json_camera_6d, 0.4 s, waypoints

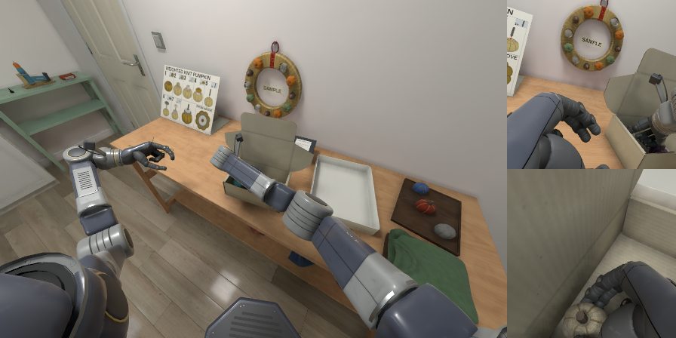R -19 25 760, -17 19 97, 95 29 11, 29, tips 15 21 125, 24 64 126, 6 66 126, -10 41 65, -22 39 59. L -314 -26 614, 85 48 23, -34 81 -48, 35, tips 15 -22 124, 24 -71 125, 6 -72 125, -10 -40 66, -21 -39 60. Base. Camera 1398, 0 -70 -72
{"right": {"position": [-0.019, 0.025, 0.760], "rotation": [0.261, -0.938, 0.229, 0.951, 0.290, 0.107], "gripper": 0.029, "thumb": [0.015, 0.021, 0.125], "index": [0.024, 0.064, 0.126], "middle": [0.006, 0.066, 0.126], "ring": [-0.010, 0.041, 0.065], "little": [-0.022, 0.039, 0.059]}, "left": {"position": [-0.314, -0.026, 0.614], "rotation": [0.415, -0.326, -0.850, -0.335, 0.813, -0.476], "gripper": 0.035, "thumb": [0.015, -0.022, 0.124], "index": [0.024, -0.071, 0.125], "middle": [0.006, -0.072, 0.125], "ring": [-0.010, -0.040, 0.066], "little": [-0.021, -0.039, 0.060]}, "base": [0.000, 0.000, 0.000]}

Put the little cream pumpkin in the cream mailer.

{"right": {"position": [-0.019, 0.022, 0.757], "rotation": [0.254, -0.939, 0.230, 0.952, 0.285, 0.113], "gripper": 0.070, "thumb": [0.015, 0.005, 0.124], "index": [0.024, 0.088, 0.125], "middle": [0.006, 0.089, 0.125], "ring": [-0.010, 0.041, 0.066], "little": [-0.021, 0.039, 0.060]}, "left": {"position": [-0.314, -0.026, 0.614], "rotation": [0.418, -0.327, -0.848, -0.328, 0.815, -0.477], "gripper": 0.035, "thumb": [0.015, -0.022, 0.124], "index": [0.024, -0.072, 0.125], "middle": [0.006, -0.071, 0.125], "ring": [-0.010, -0.040, 0.065], "little": [-0.021, -0.039, 0.060]}, "base": [0.000, 0.000, 0.000]}
